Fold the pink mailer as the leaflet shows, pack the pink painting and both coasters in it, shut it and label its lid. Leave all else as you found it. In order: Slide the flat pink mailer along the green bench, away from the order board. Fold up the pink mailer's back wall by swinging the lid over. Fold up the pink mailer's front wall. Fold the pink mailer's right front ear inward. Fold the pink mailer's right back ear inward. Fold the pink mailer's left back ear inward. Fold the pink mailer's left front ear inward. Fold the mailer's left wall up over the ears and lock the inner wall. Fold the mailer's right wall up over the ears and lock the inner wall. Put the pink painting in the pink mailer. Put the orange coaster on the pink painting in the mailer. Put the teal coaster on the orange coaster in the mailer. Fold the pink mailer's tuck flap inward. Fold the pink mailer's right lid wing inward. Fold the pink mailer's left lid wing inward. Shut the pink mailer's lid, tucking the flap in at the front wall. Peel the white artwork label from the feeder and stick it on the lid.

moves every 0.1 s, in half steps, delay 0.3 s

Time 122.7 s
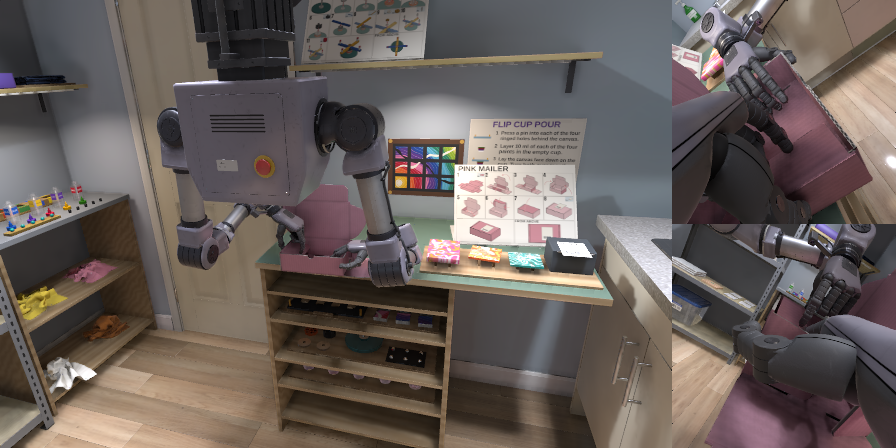C522 R501662553453588500415454527024t575565586i527617619m505590625r486587621l462596606e528621475 L457648568500600499403500524032t515486624i523422626m505456574r489460566l473463560e398622512

Rl498508495 L503512499506486526500i500503500
Rr500498500 L500514500505492528500t501494500i500507499
Rr500496499l498507495 L497516501504498523500t501493499i499507499m500500498r500500498l500500498
L495514502504500514500t501492499i499507499
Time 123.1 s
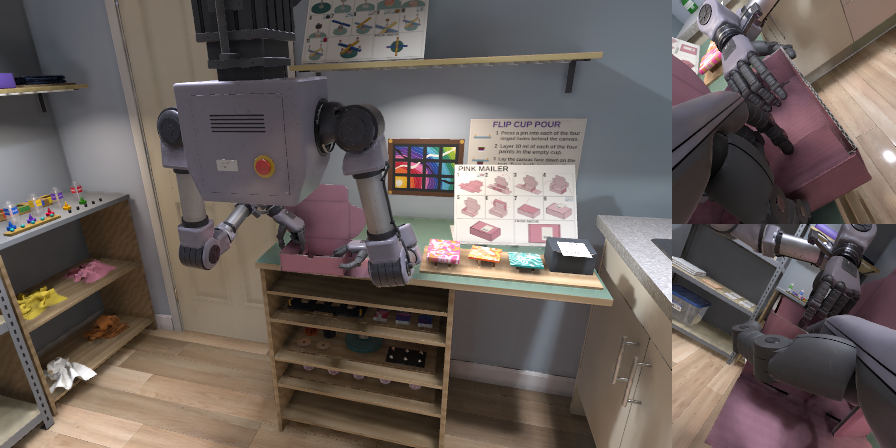C522 R501662553453588500415454527024t575565586i527617619m505590625r486589622l461598606e528621475 L457649568495600500402495520029t515484624i523425626m505456574r489460566l473463560e400623511

Rr500498499l500499501 L493514501t501492499i500506499m500500497r500500498
Rr500497499l501497502 L494516499t501492499i500507499r500500498l500499498
Rl501495503 L496514500t501491499i500508498m500500498
Rr500497500l501496502 L496512498t501490499i500508499r500499498
